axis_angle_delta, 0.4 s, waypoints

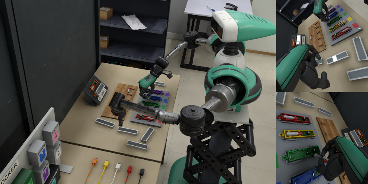R 439 -27 879, 0 0 -100, 70 72 0, 1, tips 18 34 107, 19 55 108, 6 44 65, -10 41 57, -22 42 52. L 491 311 959, 0 0 -100, -17 98 0, 25, tips 16 -19 106, 16 -74 108, 7 -44 74, -10 -40 66, -21 -39 59. Base. Camera 194 1429 1946, 16 -80 -57, -97 -24 6

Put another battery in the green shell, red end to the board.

right position: -3.3 2.0 0.1; rotation: -0.01 0.00 1.00 27.4; gripper: 0.0; thumb: 0.0 0.3 -0.2; index: 0.0 -0.4 -0.3; middle: 0.0 0.0 0.1; ring: 0.0 0.0 0.0; little: 0.0 0.0 0.0
left position: 0.0 0.0 0.0; gripper: 2.5; thumb: 0.0 0.1 0.0; index: 0.0 0.0 0.0; middle: 0.0 0.0 0.0; ring: 0.0 0.0 0.0; little: 0.0 0.0 0.0
base: 0.0 0.0 0.0
